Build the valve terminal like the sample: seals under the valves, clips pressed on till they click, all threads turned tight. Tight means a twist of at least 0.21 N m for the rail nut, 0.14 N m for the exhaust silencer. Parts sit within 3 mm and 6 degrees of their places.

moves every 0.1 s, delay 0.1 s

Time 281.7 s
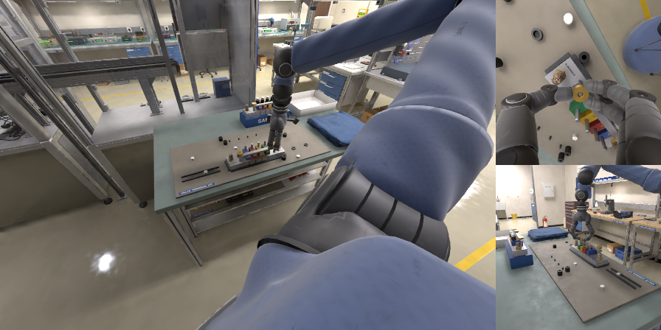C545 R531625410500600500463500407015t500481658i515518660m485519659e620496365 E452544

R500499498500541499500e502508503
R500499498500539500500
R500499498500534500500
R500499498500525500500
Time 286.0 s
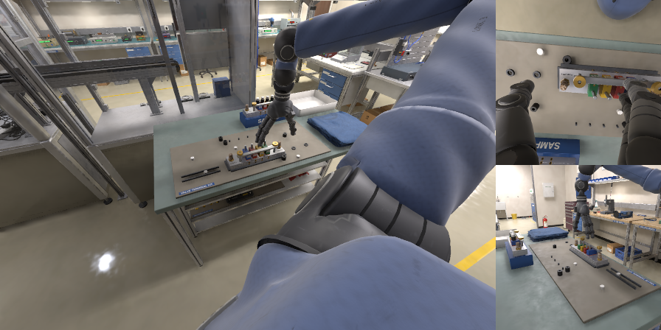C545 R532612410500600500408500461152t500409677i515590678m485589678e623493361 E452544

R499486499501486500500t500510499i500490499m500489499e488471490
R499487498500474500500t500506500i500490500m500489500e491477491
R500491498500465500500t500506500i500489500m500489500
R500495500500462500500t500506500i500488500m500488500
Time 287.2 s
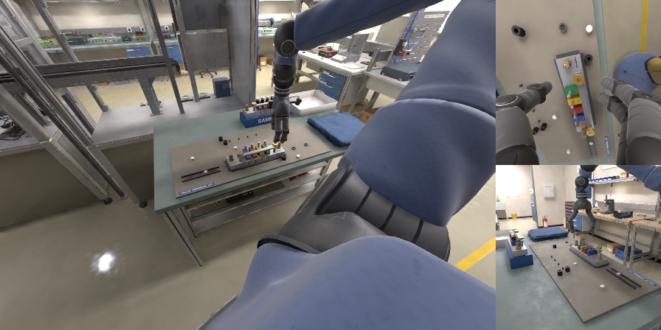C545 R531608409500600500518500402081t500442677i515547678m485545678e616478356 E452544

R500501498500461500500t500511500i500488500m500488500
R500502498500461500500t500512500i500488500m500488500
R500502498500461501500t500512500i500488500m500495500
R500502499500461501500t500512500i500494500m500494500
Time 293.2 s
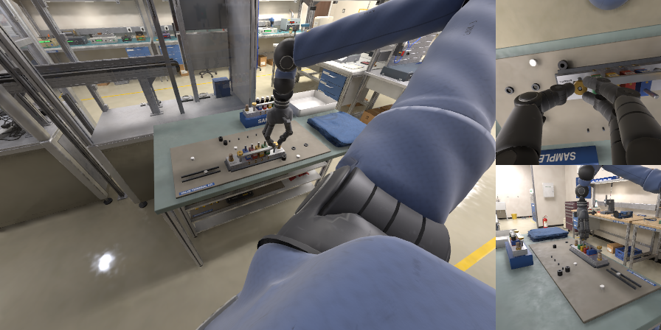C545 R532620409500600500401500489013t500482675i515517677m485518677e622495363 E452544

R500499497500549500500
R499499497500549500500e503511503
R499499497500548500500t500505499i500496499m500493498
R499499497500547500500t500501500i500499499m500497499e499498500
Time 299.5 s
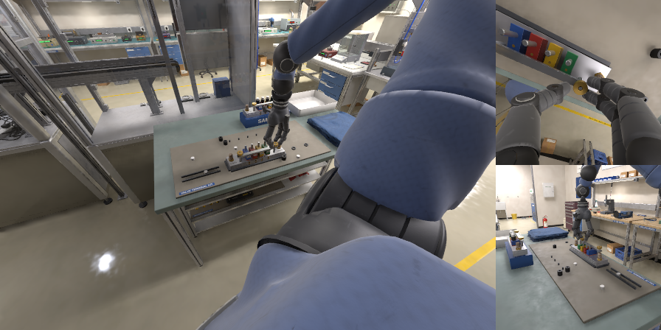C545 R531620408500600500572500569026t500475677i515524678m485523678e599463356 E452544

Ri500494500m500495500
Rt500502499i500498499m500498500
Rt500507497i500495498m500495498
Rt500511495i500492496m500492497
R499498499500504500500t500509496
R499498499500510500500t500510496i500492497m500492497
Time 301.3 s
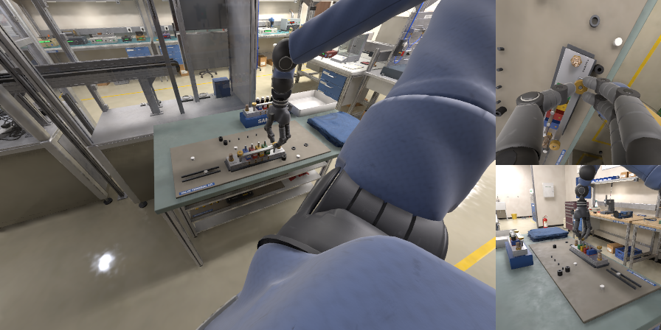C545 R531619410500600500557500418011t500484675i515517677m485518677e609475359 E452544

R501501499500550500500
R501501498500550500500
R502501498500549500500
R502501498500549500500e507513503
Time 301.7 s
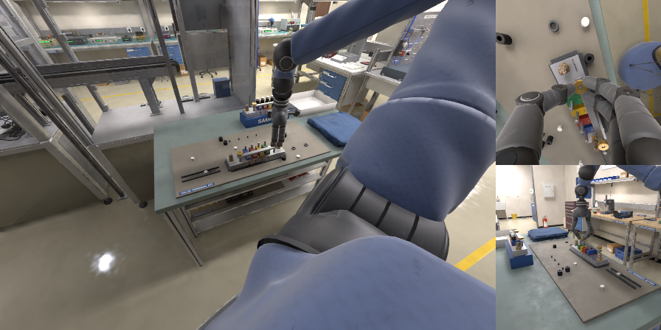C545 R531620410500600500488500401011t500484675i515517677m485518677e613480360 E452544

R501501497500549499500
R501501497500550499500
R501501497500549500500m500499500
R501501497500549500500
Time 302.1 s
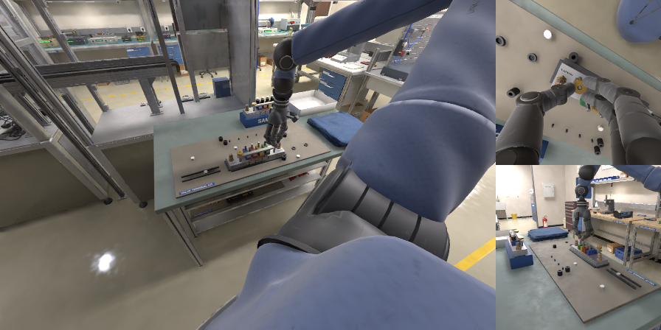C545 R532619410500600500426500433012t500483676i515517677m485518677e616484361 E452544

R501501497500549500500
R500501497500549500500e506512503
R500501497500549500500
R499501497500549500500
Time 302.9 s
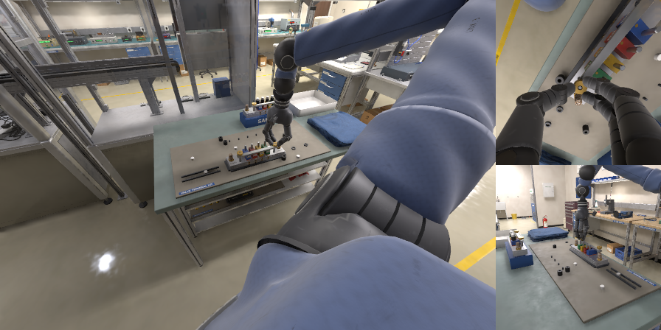C545 R532619409499600500424500565011t500483676i515517677m485517677e622494362 E452544

R499501498500529500500
R499501498500516500500t500501500i500499500m500499500
R499501498500507500500t500499500i500500499
Ri500501500m500500499
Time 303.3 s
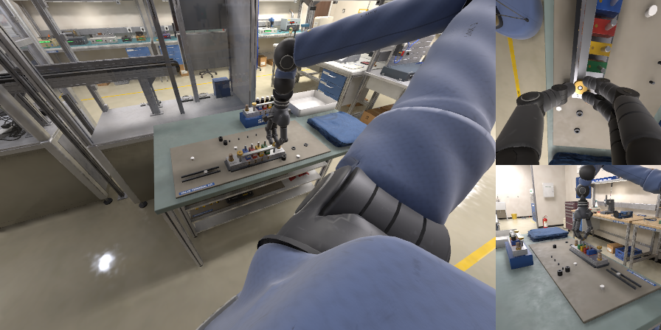C545 R531619408500600500459500591011t500483676i515517678m485518677e623496363 E452544

Rm500501500
Rt500501500i500499500m500499500
Rt500501500i500499500m500499500
R500500499t500501500i500499500
Rt500498500i500502500m500501500
Rt500497500i500503500m500503500
Rt500496500i500505500m500505500
Rt500496500
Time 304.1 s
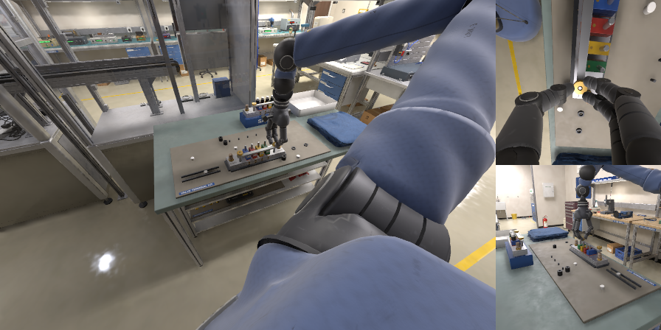C545 R531620408500600500461500592015t500481676i515518677m485519677e623497363 E452544

Rm500503500
Rt500497500
Ri500502501m500501501
hold
R500498498t500499501
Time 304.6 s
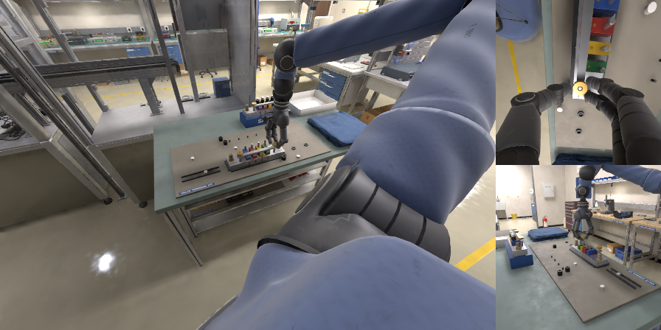C545 R531620408500600500460500592025t500476676i515523678m485524678e623497363 E452544

R500496498i500501500
R500496499500496500500
R500496499500490500500
R501497499500478500500
R501498499500465500500
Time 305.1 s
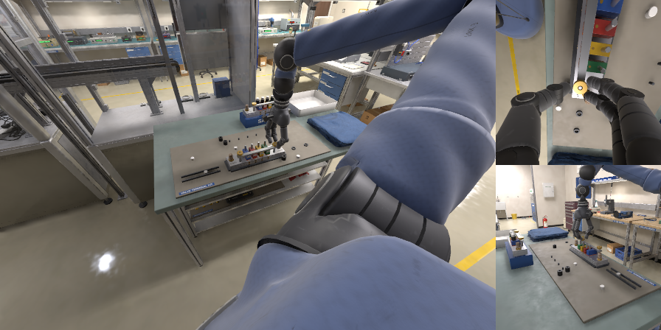C545 R531619408500600500454500589027t500475677i515524678m485524678e623496362 E452544

R501498500500456500500
R501498500500452500500e494490499
R501498500500452500500
R500499500500452500500
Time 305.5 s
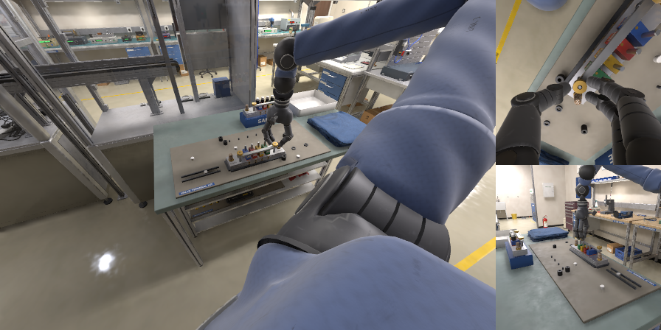C545 R532619409500600500412500548027t500475677i515524678m485524678e621492361 E452544

R500499500500451500500
R501498500500451500500e494490498
R500498500500451500500
R499498500500451500500
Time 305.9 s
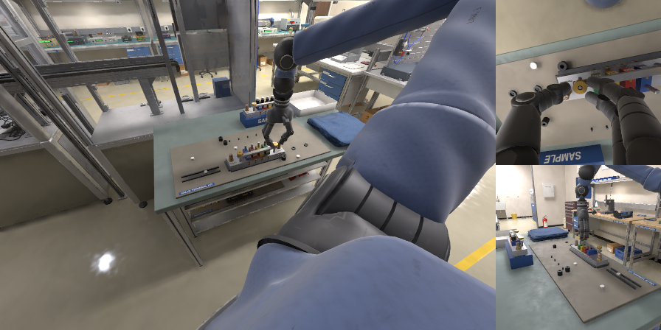C545 R532619409500600499402500478027t500475677i515524678m485524678e618488361 E452544

R499498500500451500500
R499499500500451501500e493490499
R499498500500451501500
R499498500500451500500
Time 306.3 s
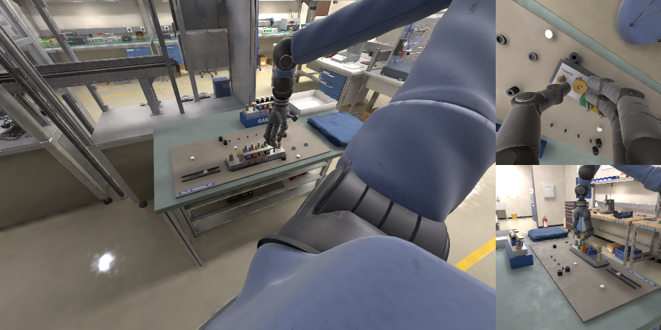C545 R532619410500600499441500419027t500475677i515524678m485524678e615483360 E452544

R499499499500451500500
R498498499500452501500
R498498498500452501500
R498498498501451500500e491489499
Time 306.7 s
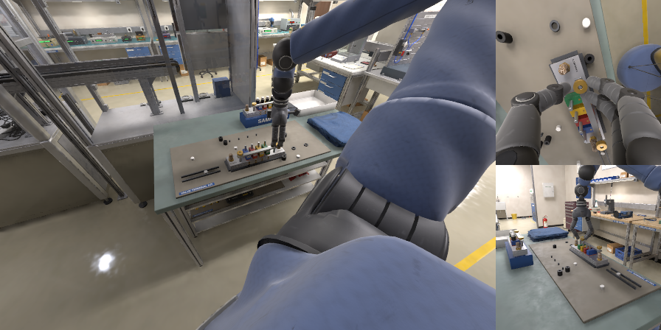C545 R531619410500600499508499400027t500475677i515524678m485524678e612478360 E452544

R499499498501451500500
R499498498500451500500
R499499497500451500500
R499498498500451501500e491490498
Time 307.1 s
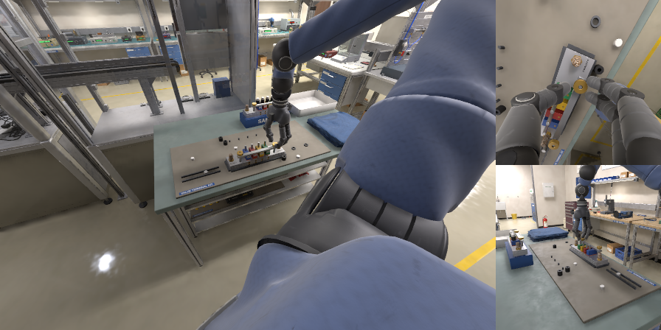C545 R531619410501600500572500431027t500475677i515524678m485524678e608473359 E452544

R500498497500452501500
R499498497500452500500
R499498497500451500500
R500498497500452500500
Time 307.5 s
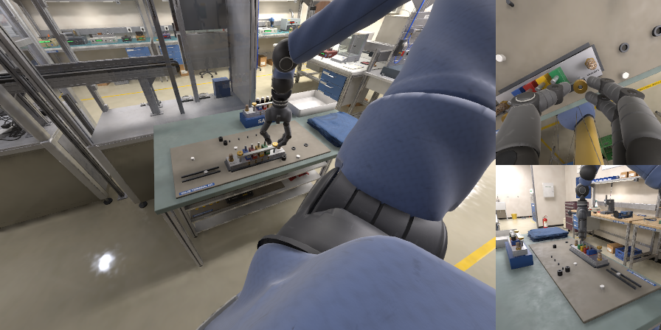C545 R530619409500600500600500495027t500475677i515524678m485524678e603468358 E452544

R501498497500453500500
R501499497500460500500e491492498
R500500498500471500500
R500501498500484500500
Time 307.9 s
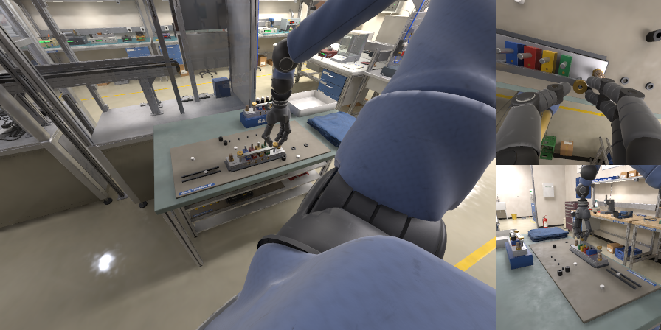C545 R530619409500600500582500558027t500475677i515524678m485524678e599464356 E452544

R500500499500494501500
R500500499
R500499499500500500500
R500499498
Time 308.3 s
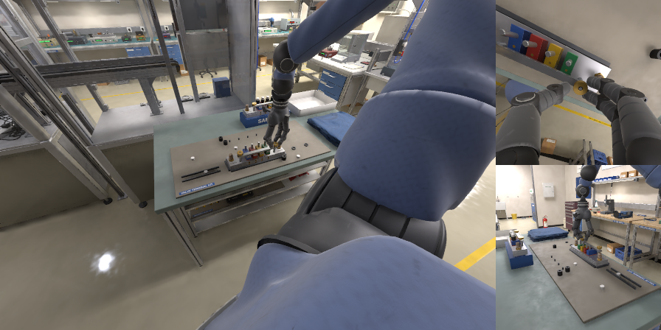C545 R530620409499600500572500569027t500475677i515524678m485524678e599463356 E452544

hold
hold
Rt500506500i500495500m500495500
hold
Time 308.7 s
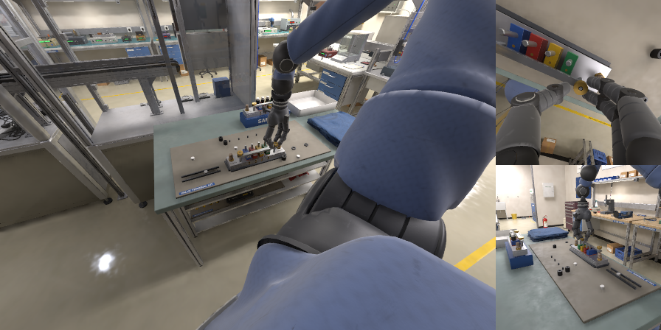C545 R530620408500600500572500569026t500475677i515524678m485524678e598463356 E452544

Ri500495500m500499500
Rt500502499i500499499m500499499
Rt500504497i500497498m500496498
Rt500507497i500495498m500493498
R500498499500504500500t500507497i500494498m500493498
R500498499500510500500m500492498
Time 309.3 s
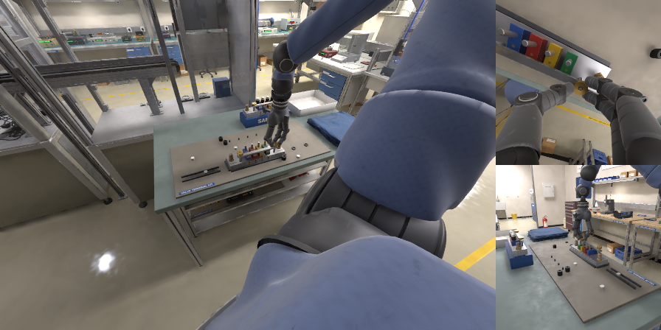C545 R530620408500600500572500569017t500481676i515520678m485522678e598463356 E452544

R500498499500521500500t500507498i500494498
R500499499500535500500t500507498m500492498
R500500500501544500500t500503499i500497499m500496499
R500500500501548500500t500499501i500501501m500499500e510513506
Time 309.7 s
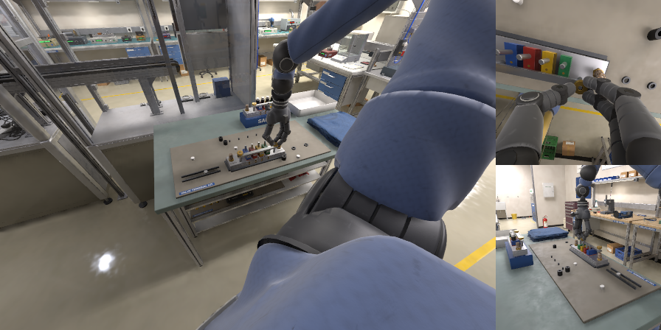C545 R530620409500600500590500544010t500484675i515517676m485518677e601465357 E452544

R500500500500549500500t500499500
R500501501500549500500t500501500i500500501
R501501500500549500500t500502500i500499500
R501500500500549500500m500498500e509514505
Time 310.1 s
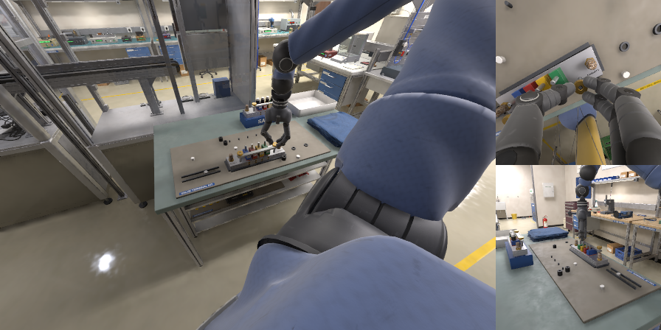C545 R530620410500600500597500476012t500483675i515517677m485518677e605470358 E452544

R501500500500549500500
R501500500500550499500
R502501499500550499500
R502501499500549500500
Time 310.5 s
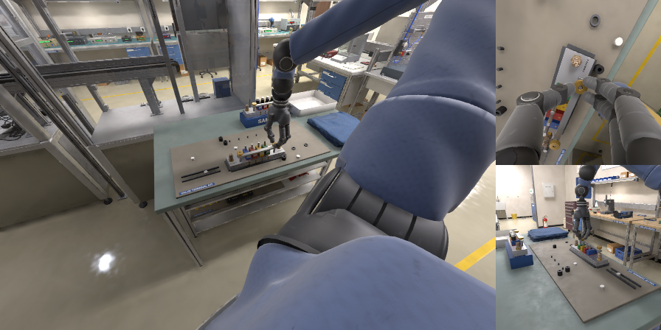C545 R531620410500600500557500418012t500483676i515517677m485518678e609475359 E452544

R502500498501549500500e509513503
R502501498500549499500m500498499
R501500498500550499500t500501499
R502501498500550500500i500501501m500499500
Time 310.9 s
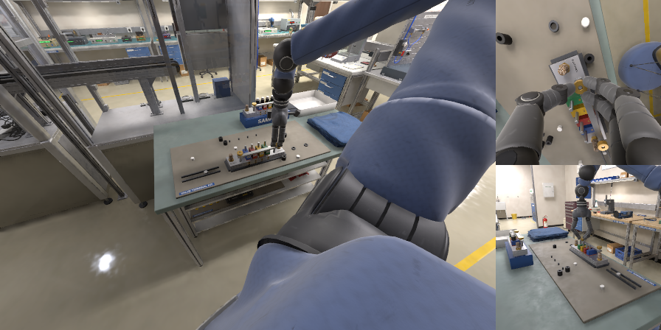C545 R531620410500600500489500401012t500483676i515517677m485518678e613480360 E452544

R502501497500549500500t500501500e509514502
R502500497500549500500t500502500i500499500m500498500
R501500497500549499500m500498499
R501500497500549500500t500503499i500498499m500497499
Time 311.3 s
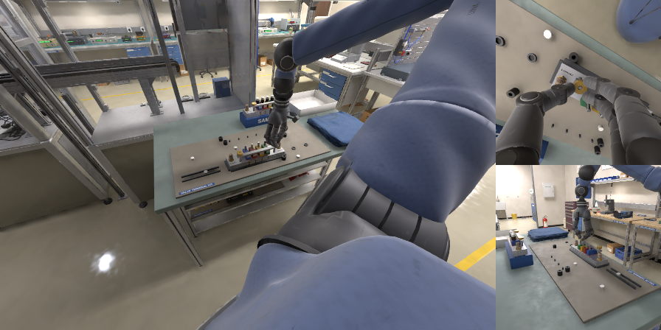C545 R532619410500600500426500433012t500483676i515517678m485518678e617485360 E452544

R500501497500549500500e507513504
R500500497500549500500
R500500497500549499500t500502500i500499500m500498500
R499501497500549500500
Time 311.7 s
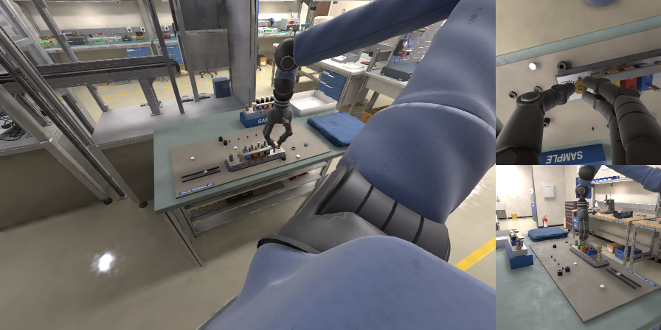C545 R532620409500600500400500498011t500483676i515517677m485518677e620489361 E452544

R499500497500550500500
R499500497500549500500t500502500m500499500e504511503
R499501497500548500500t500501500i500500501
R499501497500540500500i500501501m500500499
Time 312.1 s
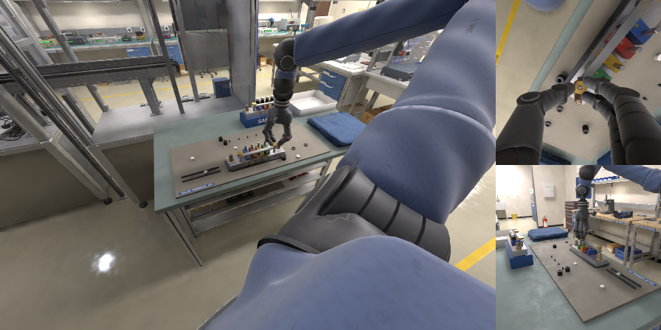C545 R532620409500600500424500565012t500483676i515517677m485517678e622494362 E452544

R499501498500528500500m500500499
R499501498500517500500t500500499m500499500
Rm500500501
Ri500501500
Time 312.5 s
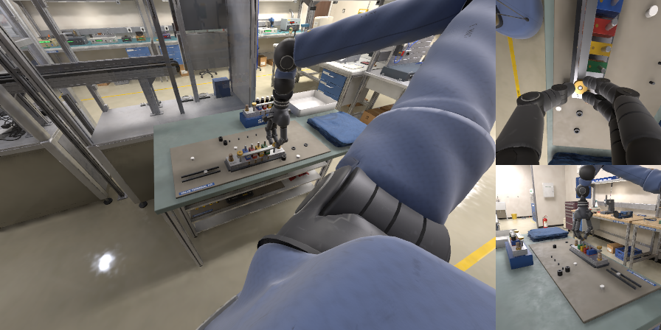C545 R531620408500600500459500591012t500483676i515517678m485518677e623497363 E452544

Rt500501500m500499500
Rt500502500i500499500
Rt500501500i500499500
Rt500499500m500500501
R500500499t500498500i500502500m500502500
Rt500497500i500503500m500503500
R500500498t500496500i500505500m500505500
Rt500496500i500505500m500505500
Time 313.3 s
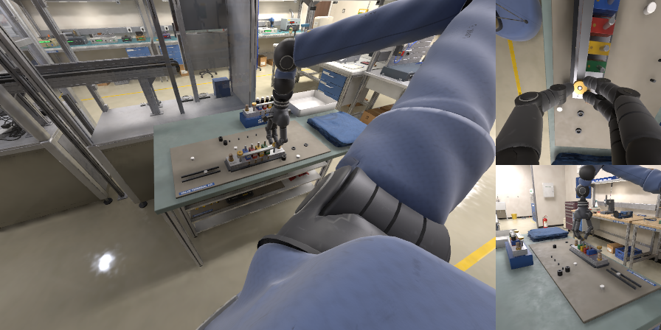C545 R531620408500600500460500592016t500481676i515518678m485520678e623497363 E452544

Rt500497500
Rt500498500m500501500
Rt500498500i500501500
Ri500501500
R500498499
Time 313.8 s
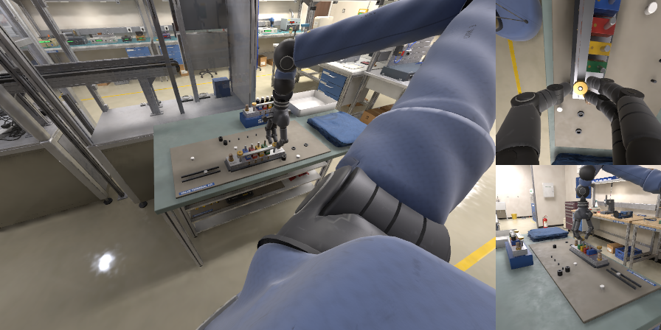C545 R531620408500600500460500592026t500475676i515523678m485524678e623497363 E452544

R500496499
R500496499500497500500
R500496499500490500500
R501497499500478500500
R501497499500465500500
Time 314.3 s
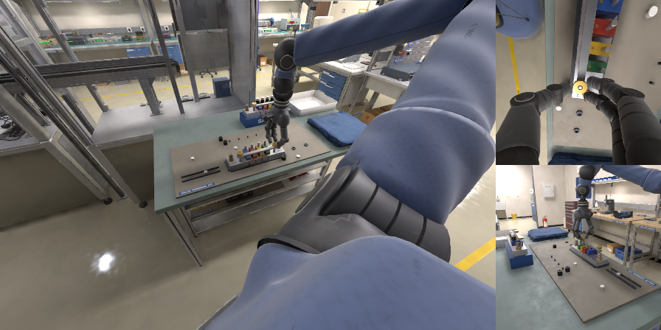C545 R531619408500600500454500589026t500475676i515524678m485524678e623496362 E452544

R501498499500457500500e495490498
R501498500500453500500
R501498500500451500500
R500499500500451500500
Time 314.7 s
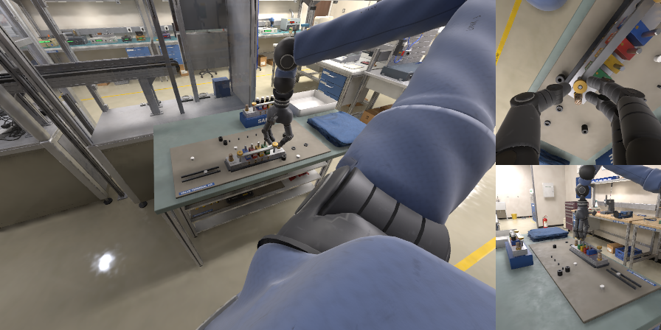C545 R532619409500600500413500549026t500475676i515524678m485524678e621492361 E452544

R500499500500451500500
R500498500500451500500e494490499
R500498500500451500500
R500498500500452500500
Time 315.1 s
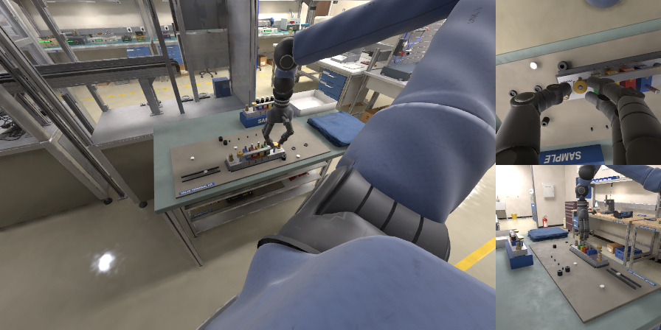C545 R532619409500600499402500478026t500475676i515524678m485524678e619488361 E452544

R500498500500452500500
R499499500500451501500e493490499
R499499500500451501500
R498498500500452500500
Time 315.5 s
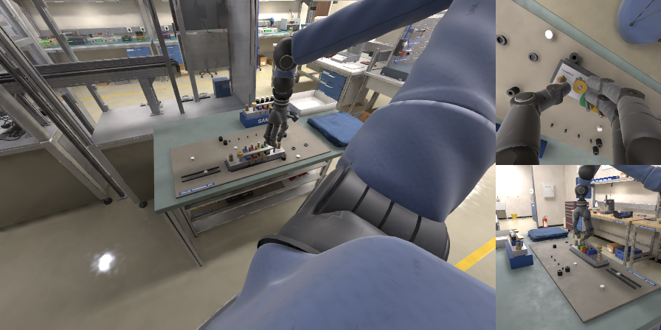C545 R532619410500600499441500419026t500475676i515524678m485524678e615483360 E452544

R498498499500451500500
R498498499500451500500
R499498498500451501500e492490497
R499498498500452501500
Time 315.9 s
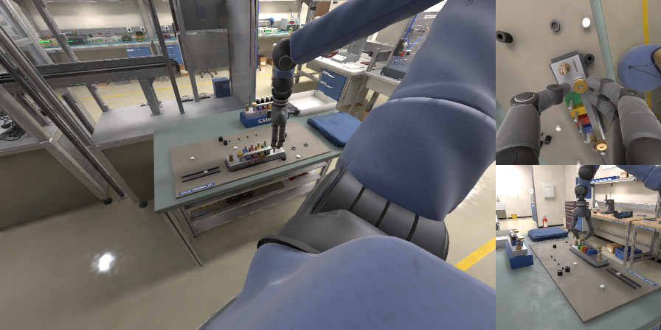C545 R531619410501600500508500400026t500475676i515524678m485524678e612479360 E452544

R499498498500451500500
R498498498501451500500
R499499498500451501500
R499499498500451501500
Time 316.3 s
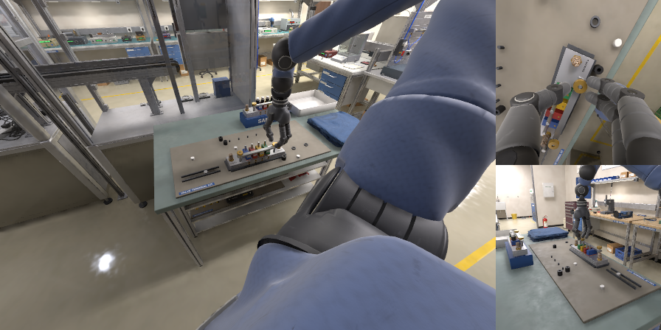C545 R531619410501600500572500430026t500475676i515524678m485524678e607473359 E452544

R500498497500452500500e490489499
R499498497500452500500
R499498497500451500500
R500498497500452501500
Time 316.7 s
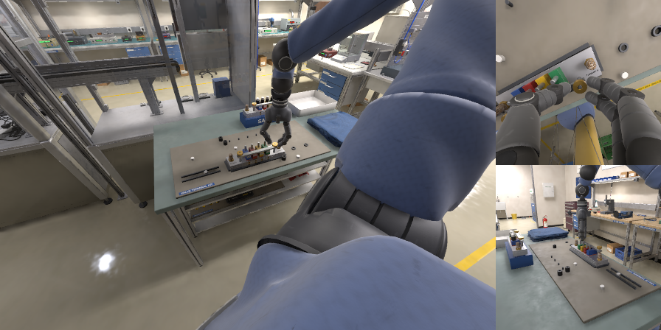C545 R530619409500600500600500495026t500475676i515524678m485524678e603468358 E452544

R501498497500453501500
R501499497500460500500
R500500497500472500500e492495501
R500501498500484500500
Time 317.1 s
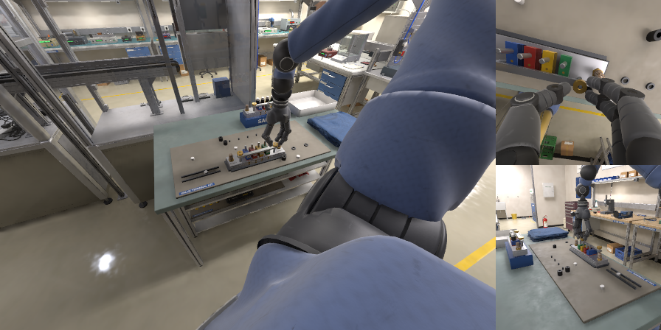C545 R530619409500600500582500558026t500475676i515524678m485524678e600464356 E452544

R500501498500493500500
R500500499
hold
hold
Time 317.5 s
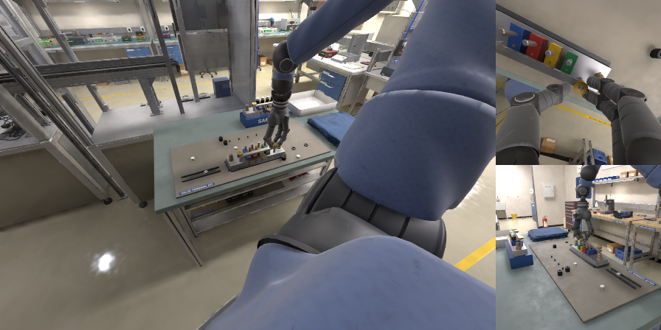C545 R531620408500600500572500569026t500475676i515524678m485524678e598463357 E452544

hold
Rt500504500i500495500m500495500
hold
Rm500495500
Rt500499500i500500499m500499500
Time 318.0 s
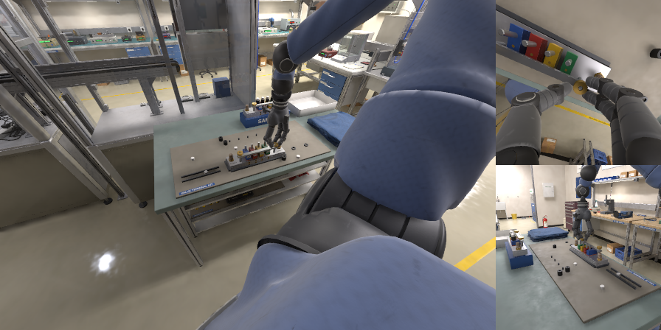C545 R531620409500600500572500569021t500478676i515521678m485521678e598463357 E452544

Rt500503499i500498499m500496499
Rt500508497i500494498m500493497
Rt500512495i500491497m500490496
Rt500509496
R500499498500504500500t500504499i500494498m500494498
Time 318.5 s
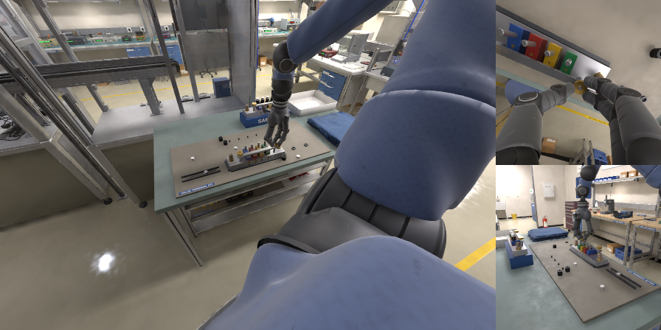C545 R531620409500600500572500569012t500483674i515518677m485518677e598463356 E452544

R499500498500510500500t500498502i500499500m500498500
R499501499500521500500t500495503i500501501m500500501
R499501499500535500500t500496502m500499500
R500501500500544500500i500500501m500498500
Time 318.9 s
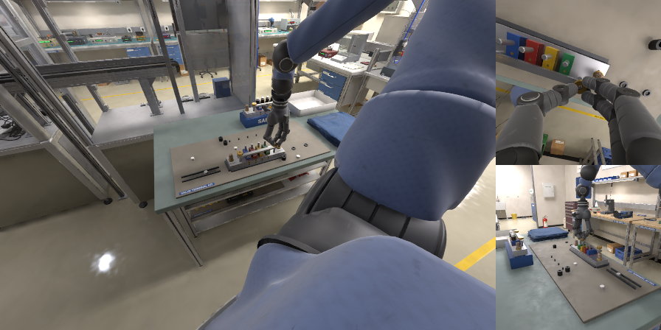C545 R530620409500600500582500557007t500486674i515515676m485517677e599464357 E452544

R500500500501548500500e511514505
R500500500501550500500
R500500500500550500500t500501500
R500501500500549500500
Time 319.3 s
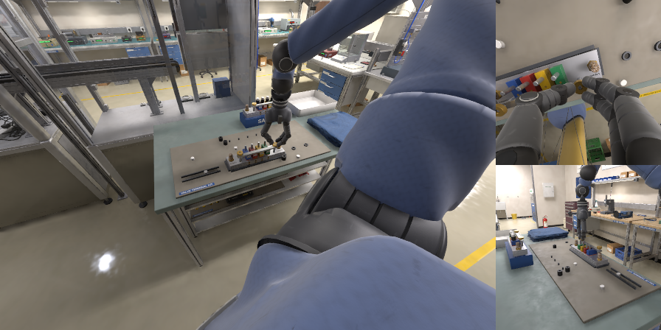C545 R530620409500600500600500493010t500484674i515516677m485517677e604469358 E452544

R500501500500550500500e509514506
R501500500501550500500i500499500
R501500499501550500500
R501500499500549500500
